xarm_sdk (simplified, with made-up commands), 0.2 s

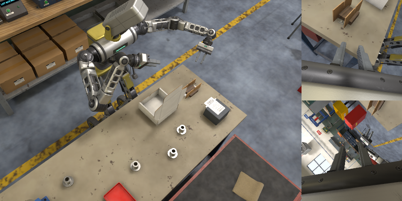R 398 12 337, 44 82 -38, -52 -11 -85, 30. L 438 437 89, 26 -78 -57, -94 -34 4, 28. Base. Camera 1026 -787 1429, -35 45 -82, 71 70 8
right.set_servo_cartesian([398.4, 11.6, 336.9, -114.0, 22.0, -37.8])
right.set_gripper_position(230)
left.set_servo_cartesian([437.8, 437.3, 89.1, 176.0, -55.2, -66.9])
left.set_gripper_position(215)
base.move(0.0, 0.0, 0.0)

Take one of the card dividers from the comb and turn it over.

right.set_servo_cartesian([398.6, 11.6, 336.7, -114.1, 22.0, -37.8])
left.set_servo_cartesian([453.9, 417.2, 88.1, 175.4, -55.6, -69.4])
